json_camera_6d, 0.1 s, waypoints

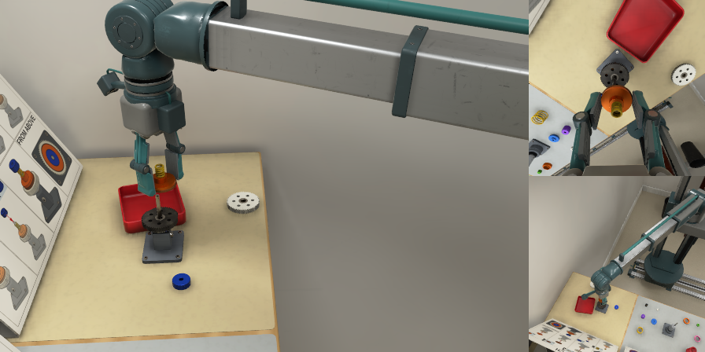R -149 1 928, 1 84 54, 62 -43 65, 43. Camera 634, -1 -84 -54
{"arm": {"position": [-0.149, 0.001, 0.928], "rotation": [-0.781, -0.329, 0.531, 0.625, -0.429, 0.652], "gripper": 0.043}}

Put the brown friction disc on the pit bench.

{"arm": {"position": [-0.102, 0.010, 0.921], "rotation": [-0.780, -0.327, 0.533, 0.625, -0.428, 0.653], "gripper": 0.033}}
